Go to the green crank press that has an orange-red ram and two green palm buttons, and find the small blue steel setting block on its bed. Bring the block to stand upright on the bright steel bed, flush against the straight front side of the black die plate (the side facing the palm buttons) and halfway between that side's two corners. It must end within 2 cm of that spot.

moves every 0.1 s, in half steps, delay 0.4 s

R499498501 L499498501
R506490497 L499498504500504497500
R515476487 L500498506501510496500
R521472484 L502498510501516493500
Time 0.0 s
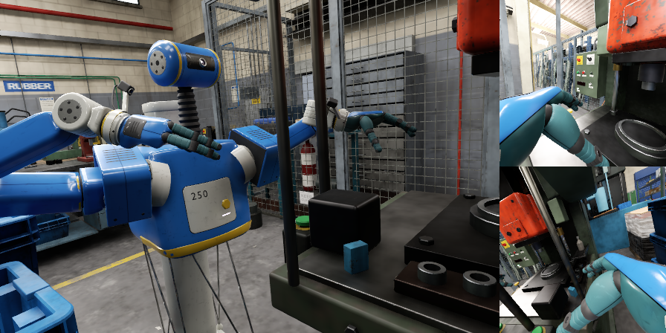C509 R474513394573549547555498417096t515488623i521606624m504606625e348525393 L592524450543563436410529468096t515512623i521394624m504394625e563514554

R519476485 L502498513501522490500
R513484493 L502500516501528487500
L502500516501530484500
R499496501 L500500514501530484500
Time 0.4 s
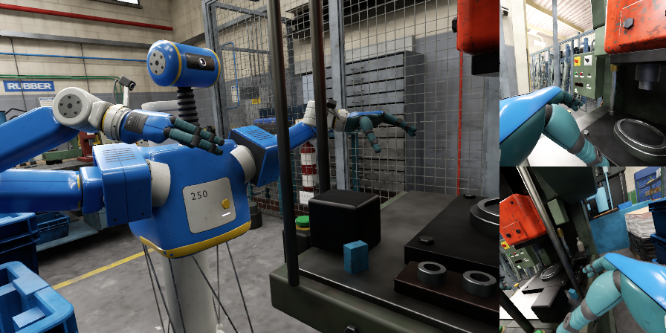C509 R477510392573549547555498417096t515488623i521606624m504606625e351520392 L592524450541562433409532475096t515512623i521394624m504394625e563520557

L500500514501530484500
L502500516500530486500e463562536
L502500516498530484500
L500500514498530484500
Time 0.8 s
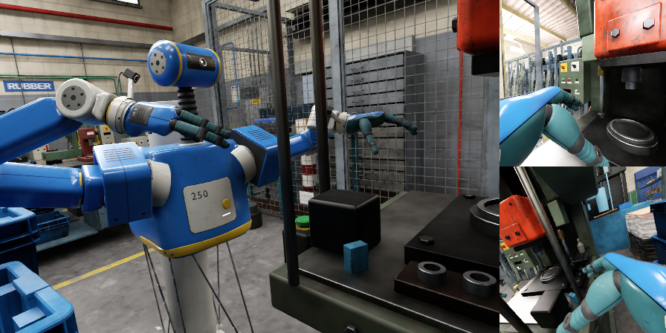C509 R479508391573549547555498417096t515488623i521606624m504606625e352517391 L593525453532560426410542495096t515512623i521394624m504394625e559537565

L502500513498530484500
L503500514498530484500
L503500514498532484500
L502500513497528486500
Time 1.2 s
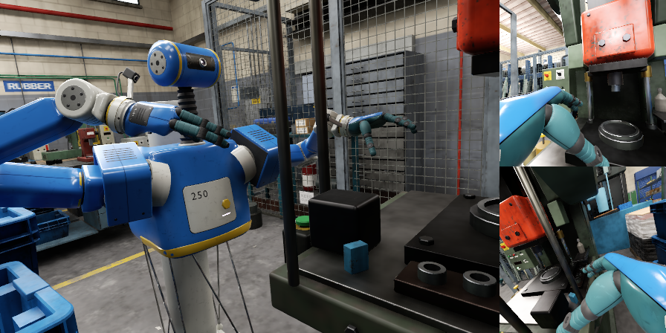C509 R479508390573549547555498417096t515488623i521606624m504606625e352517391 L593525455523557421415551513096t515512623i521394624m504394625e552546571

L500498511495522487500
L500498508497516489500
L500498506498512493500e490480510
L502498504498508496500
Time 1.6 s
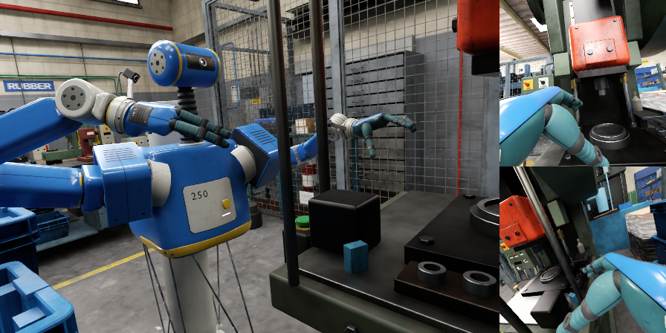C509 R479508390573549547555498417096t515488623i521606624m504606625e352517391 L593526458509554416428562532096t515512623i521394624m504394625e544550577

hold
hold
L497498500
hold
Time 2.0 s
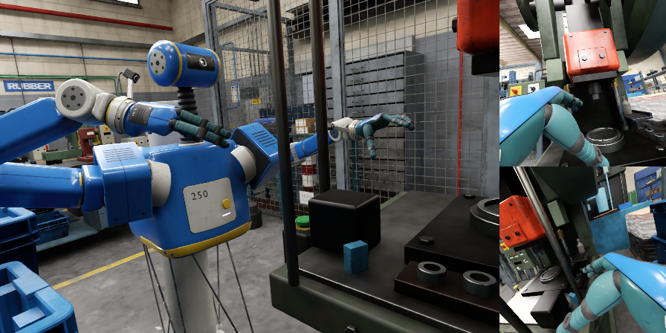C509 R478508390573549547555498417096t515488623i521606624m504606625e352517391 L593526459504552415435566537096t515512623i521394624m504394625e541546579

hold
R496496502
hold
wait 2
B500501497
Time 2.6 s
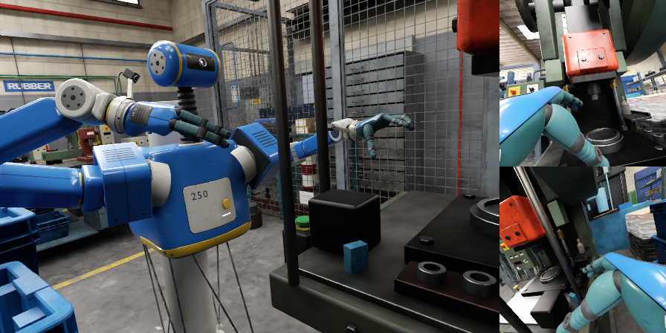C509 R478508390573549547555498417096t515488623i521606624m504606625e352517391 L593526459504552415435567537096t515512623i521394624m504394625e541547579

B499505488
B499509477
R500496506 B499514466
R503496506 B498518456
B497522446
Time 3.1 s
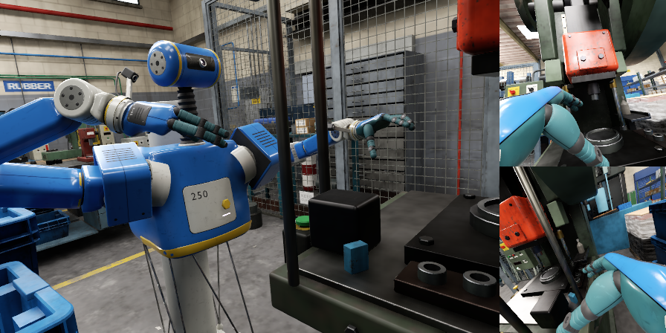C509 R477508390574549546554498416096t515488623i521606624m504606625e352518392 L593526458503552415436567538096t515512623i521394624m504394625e542547579

B498525439
B498527432
B498529427
B498530425
